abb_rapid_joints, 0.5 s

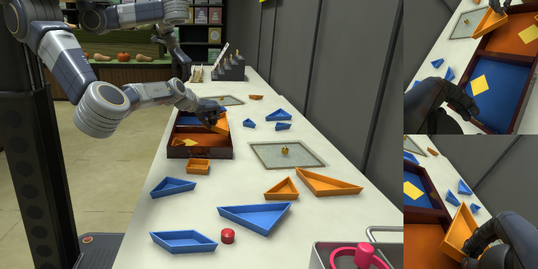R joints 35 53 -101 93 18 -31 41, 505 49 98, 26 25 -93, 66 65 36, 0, tips 15 42 124, 23 54 125, 6 54 125, -10 43 56, -22 42 51. L joints -2 96 103 104 -71 -100 -138, 371 398 198, -7 5 -100, -82 57 9, 25, tips 15 -27 124, 23 -66 126, 6 -67 125, -10 -40 66, -22 -39 59. Torso joints 629. Base. Camera 482 -941 445, -1 93 -36, 100 1 1
T_ROB_R: MoveAbsJ [34.7,53.5,-100.9,93.1,18.4,-31.0,40.8], vmax, fine, tool0;
T_ROB_R: g_MoveTo 0.0;
T_ROB_R: Set_thumb [15.0,42.1,124.1];
T_ROB_R: Set_index [22.8,53.6,125.3];
T_ROB_R: Set_middle [6.5,53.5,125.2];
T_ROB_R: Set_ring [-9.8,42.7,55.5];
T_ROB_R: Set_little [-21.8,41.7,50.5];
T_ROB_L: MoveAbsJ [-1.6,96.3,102.6,104.4,-71.2,-99.8,-137.5], vmax, fine, tool0;
T_ROB_L: g_MoveTo 24.6;
T_ROB_L: Set_thumb [15.0,-27.0,124.5];
T_ROB_L: Set_index [23.3,-66.4,125.9];
T_ROB_L: Set_middle [6.0,-66.8,125.2];
T_ROB_L: Set_ring [-9.9,-40.1,66.4];
T_ROB_L: Set_little [-21.5,-39.3,59.2];
Set_torso [629.3];
Set_base [0.0,0.0,0.0];

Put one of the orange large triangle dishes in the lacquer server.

T_ROB_R: MoveAbsJ [31.5,52.6,-102.3,86.9,20.4,-29.7,39.4], vmax, fine, tool0;
T_ROB_R: g_MoveTo 0.4;
T_ROB_R: Set_thumb [21.8,81.2,101.0];
T_ROB_R: Set_index [18.8,32.4,114.3];
T_ROB_R: Set_middle [4.4,32.8,111.8];
T_ROB_R: Set_ring [-9.9,42.9,55.2];
T_ROB_R: Set_little [-21.4,41.7,50.6];
T_ROB_L: Set_thumb [15.2,-27.0,124.5];
T_ROB_L: Set_middle [6.0,-67.0,125.3];
T_ROB_L: Set_ring [-10.2,-40.2,66.0];
T_ROB_L: Set_little [-21.2,-39.3,59.5];
